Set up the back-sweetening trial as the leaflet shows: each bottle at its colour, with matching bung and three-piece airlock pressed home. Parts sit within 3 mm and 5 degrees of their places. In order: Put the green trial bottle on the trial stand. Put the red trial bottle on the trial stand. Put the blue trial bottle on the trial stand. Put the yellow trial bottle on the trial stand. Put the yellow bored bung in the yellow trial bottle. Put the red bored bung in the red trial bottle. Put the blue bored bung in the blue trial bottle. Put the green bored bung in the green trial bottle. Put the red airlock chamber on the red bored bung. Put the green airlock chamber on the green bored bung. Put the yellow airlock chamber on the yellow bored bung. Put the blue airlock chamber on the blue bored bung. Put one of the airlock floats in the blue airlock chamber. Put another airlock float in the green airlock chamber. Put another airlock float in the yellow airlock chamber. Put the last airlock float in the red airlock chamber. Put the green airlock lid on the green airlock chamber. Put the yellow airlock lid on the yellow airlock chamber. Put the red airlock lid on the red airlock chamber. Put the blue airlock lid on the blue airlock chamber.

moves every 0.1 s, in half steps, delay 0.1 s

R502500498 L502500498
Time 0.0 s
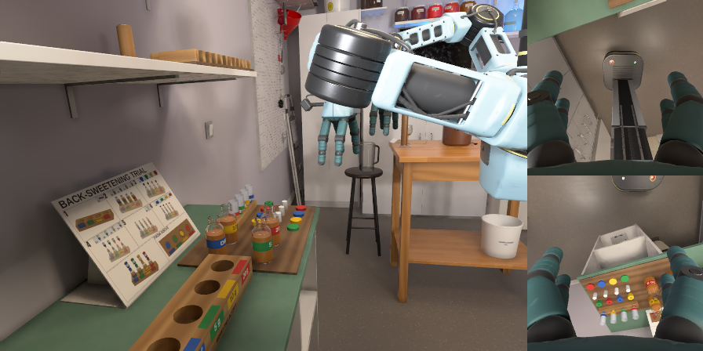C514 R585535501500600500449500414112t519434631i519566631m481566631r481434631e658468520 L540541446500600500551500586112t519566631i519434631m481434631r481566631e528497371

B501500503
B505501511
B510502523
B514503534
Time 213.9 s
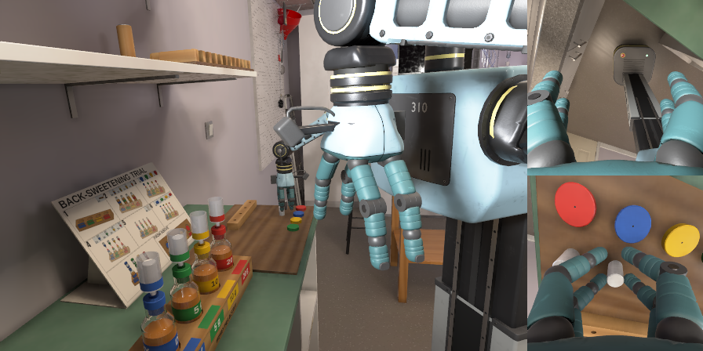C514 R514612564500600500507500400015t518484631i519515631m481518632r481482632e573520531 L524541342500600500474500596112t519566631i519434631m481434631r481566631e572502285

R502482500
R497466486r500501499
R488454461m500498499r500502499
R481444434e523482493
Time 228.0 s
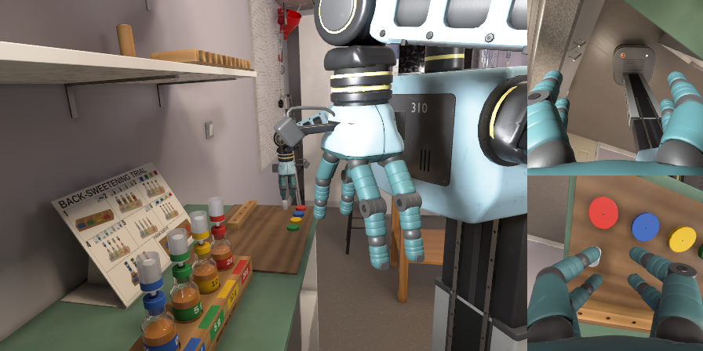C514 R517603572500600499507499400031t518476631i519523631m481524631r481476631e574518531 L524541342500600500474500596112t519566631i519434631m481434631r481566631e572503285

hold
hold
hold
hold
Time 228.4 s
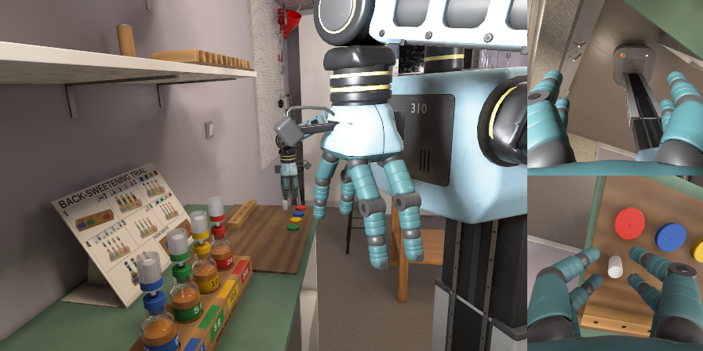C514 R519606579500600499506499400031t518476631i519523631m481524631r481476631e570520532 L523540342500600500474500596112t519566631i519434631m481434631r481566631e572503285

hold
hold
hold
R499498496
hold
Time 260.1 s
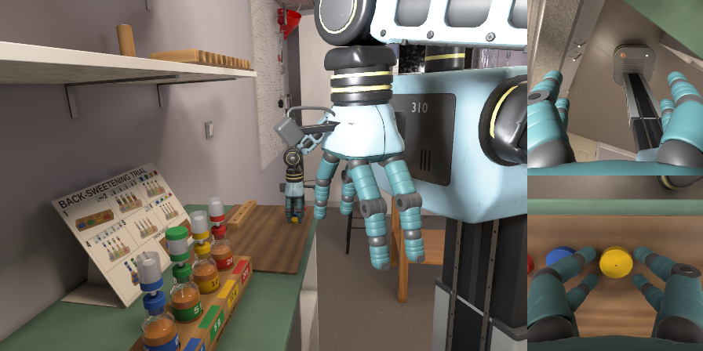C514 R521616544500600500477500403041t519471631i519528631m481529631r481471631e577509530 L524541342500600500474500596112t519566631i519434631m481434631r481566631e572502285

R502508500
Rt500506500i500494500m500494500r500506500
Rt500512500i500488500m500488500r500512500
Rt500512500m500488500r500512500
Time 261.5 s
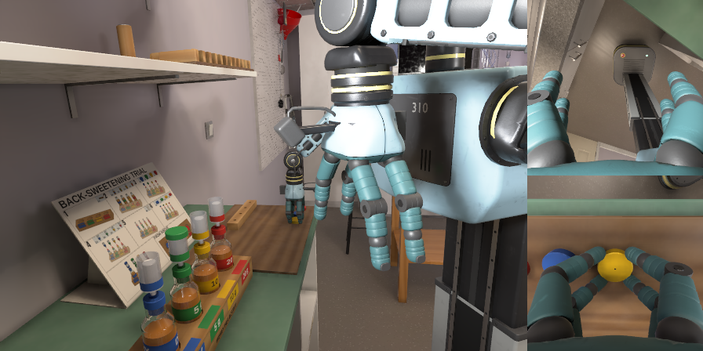C514 R521617544500600500477500403020t519482630i519519630m481518630r481483630e575510530 L524541342500600500474500596112t519566631i519434631m481434631r481566631e572502285

R501478496e515496495
R492460479e521488492
R481444457e519486492
R468434431
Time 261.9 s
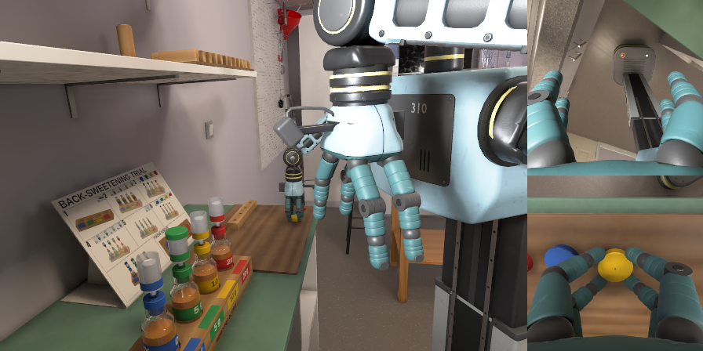C514 R521614542500600500477500403020t519482630i519519630m481518630r481483630e577509530 L523541342500600500474500596112t519566631i519434631m481434631r481566631e572502286

R458428410
R452426399500498502500
R450426391
R450428389e485502505
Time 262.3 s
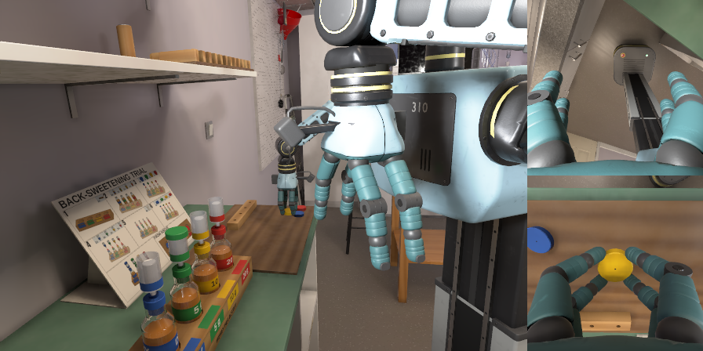C514 R513602528499600501477501403020t519482630i519519630m481518630r481483630e578506529 L524541342500600500474500596112t519566631i519434631m481434631r481566631e572502285

R450428387498496502500
R448428388499494504500
R448428390499494504500
R448430388499492506500
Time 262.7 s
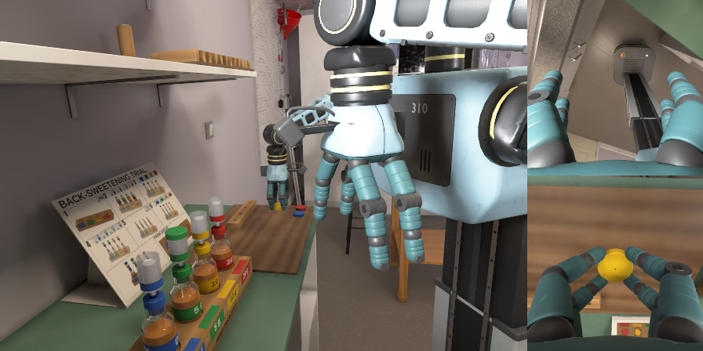C514 R505590510498600501479501402020t519482630i519519630m481518630r481483630e575506530 L524541342500600500474500596112t519566631i519434631m481434631r481566631e572502286

R450430387499490506500
R451432385500488508500
R451432385500484510500
R453432385500482512500
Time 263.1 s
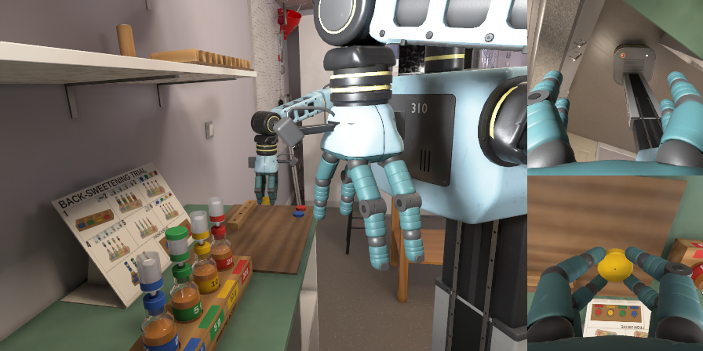C514 R496579493494600501484500401020t519482630i519519630m481518630r481483630e564509532 L523541342500600500474500596112t519566631i519434631m481434631r481566631e572502286

R453432383501478514500
R453436381499478516500
R453438381499478516500
R450442379499482515500
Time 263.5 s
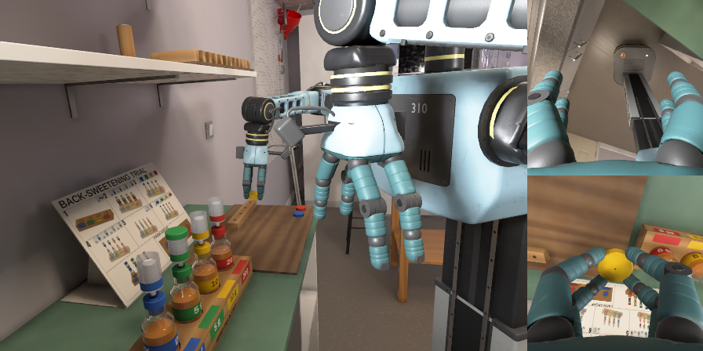C514 R487569474486599501496501400020t519482630i519519630m481518630r481483630e547514532 L524541342500600500474500596112t519566631i519434631m481434631r481566631e572502286

R448444380498484511500
R444448380498488509500i500485494m500484494e358522430
R442454379499490506500e363512414
R440464379
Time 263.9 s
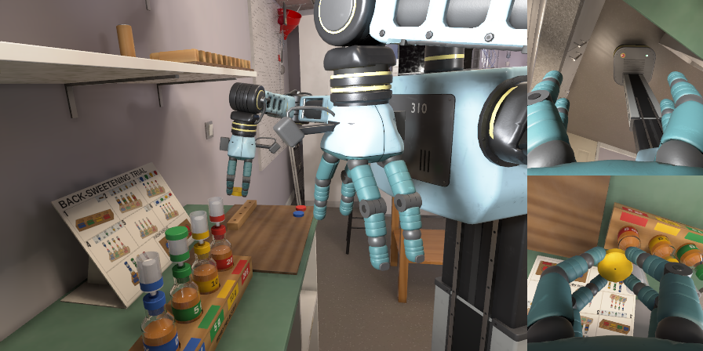C514 R478560455481598499504500400020t519482630i519519630m481518630r481483630e524519524 L523541342500600500474500596112t519566631i519434631m481434631r481566631e572502286

R436474380499496504500
R438488388
R441500397
R451508414
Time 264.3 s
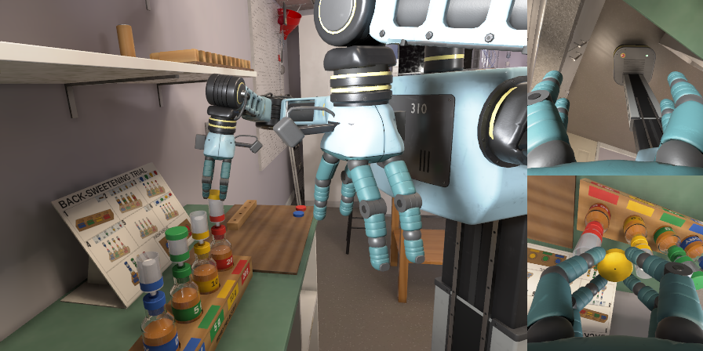C514 R467556435480598499507500400020t519482630i519519630m481518630r481483630e505520508 L523541341500600500474500596112t519566631i519434631m481434631r481566631e572502285

R460510432
R476508458
hold
hold
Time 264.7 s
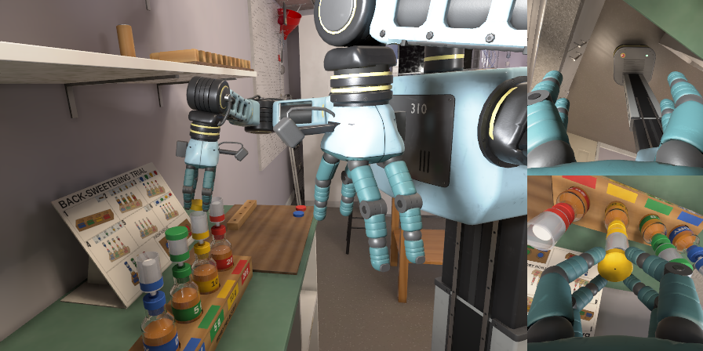C514 R461557425480598499507500400020t519482630i519519630m481518630r481483630e497521496 L523541341500600500474500596112t519566631i519434631m481434631r481566631e573502285

hold
hold
hold
hold
hold
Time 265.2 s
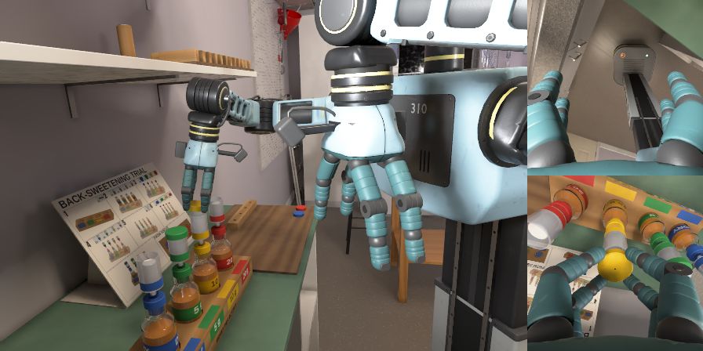C514 R461558424479598498507500400020t519482630i519519630m481518630r481483630e497521496 L524541342500600500474500596112t519566631i519434631m481434631r481566631e573502285

R502500500
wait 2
R504500499
R508504500
R511506502
R511508502500500502500
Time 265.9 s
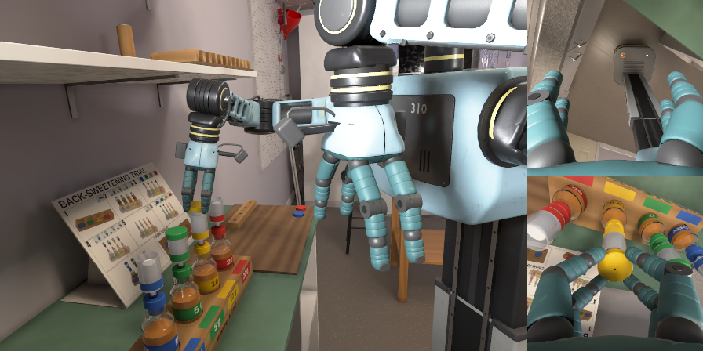C514 R461558424479598498507500400020t519482630i519519630m481518630r481483630e497521496 L524541341500600500474500596112t519566631i519434631m481434631r481566631e573502285

R507510503i501485494m501484493r501514495
R502510502
R496508501
R494506499
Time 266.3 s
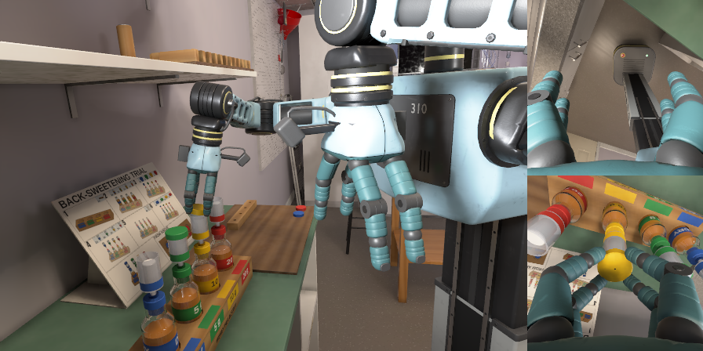C514 R462560424478598499507500400020t519482630i519518630m481517630r481482630e497522496 L524541341500600500474500596112t519566631i519434631m481434631r481566631e573502285

R496504501500500498500
R498504500500500490500
R498504500500500478500
R498504500501500471500
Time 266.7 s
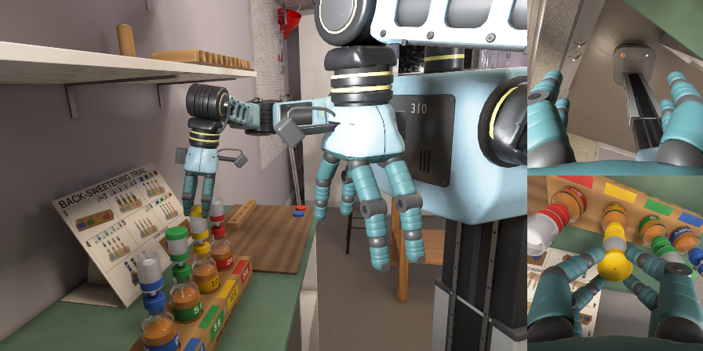C514 R461561424481598499507500400020t519482630i519518630m481517630r481482630e497522496 L524541341500600500474500596112t519566631i519434631m481434631r481566631e573502285

R496504501502500467500
R498504500501500475500
R500506500501500485500
R502506500
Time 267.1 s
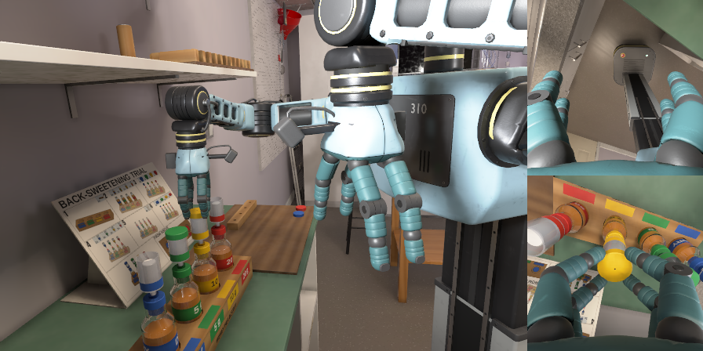C514 R460562424498600499507499400020t519482630i519518630m481517630r481482630e495523492 L523541341500600500474500596112t519566631i519434631m481434631r481566631e573502285

hold
hold
R502500502
hold
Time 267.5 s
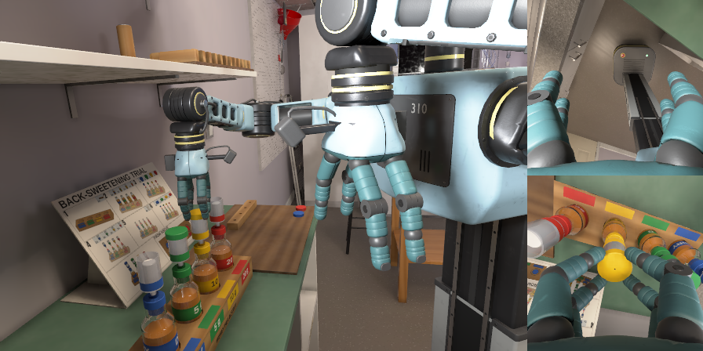C514 R460562424499600500507500400020t519482630i519518630m481517630r481482630e495523491 L524541342500600500474500596112t519566631i519434631m481434631r481566631e573502285

Ri501486495m501485494r501515495
R502502502
R502506502
R502512502
R502516502
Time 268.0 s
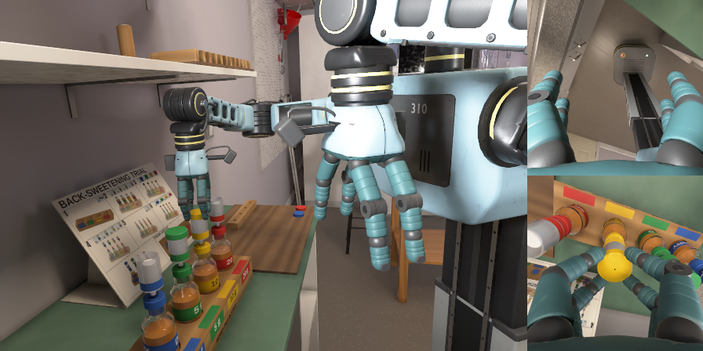C514 R460562424499600500507500400020t519482630i519518630m481517630r481482630e495523491 L524541341500600500474500596112t519566631i519434631m481434631r481566631e573502285

R500518500
R500516500
R500512500t499505498i501491497m501490496r501510496
R500504500t500501500i500498500m500498500r500502500
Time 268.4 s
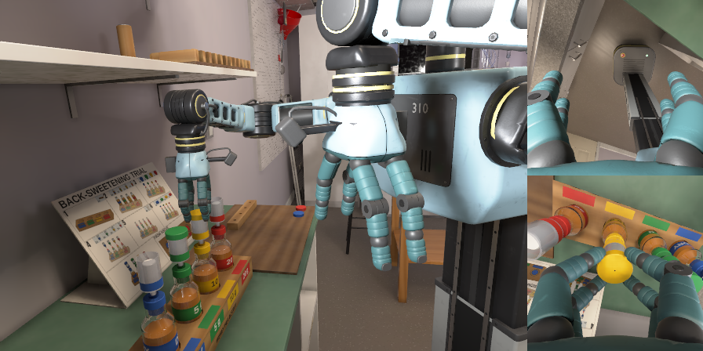C514 R460563424499600500506500400019t519482630i519518630m481517630r481482630e495524491 L524541342500600500474500596112t519566631i519434631m481434631r481566631e573502285

R500498500t500498500i500502500m500502500r500498500
Rt500497500i500504500m500504500r500497500
R502498502t500493500i500507500m500507500r500493500
Rt499488501i500512501m500513501r500487501
Rt499487501i500510501m500511501
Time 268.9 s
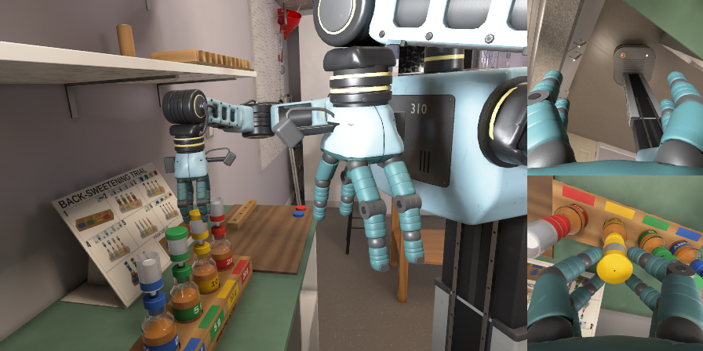C514 R460563424499600500507500400028t519478630i519522630m481521630r481478630e495524491 L523541341500600500474500596112t519566631i519434631m481434631r481566631e572502285

Rt499494501i500506501m500507501r500494501
Rt500499500r500498500
Rt500502500
hold
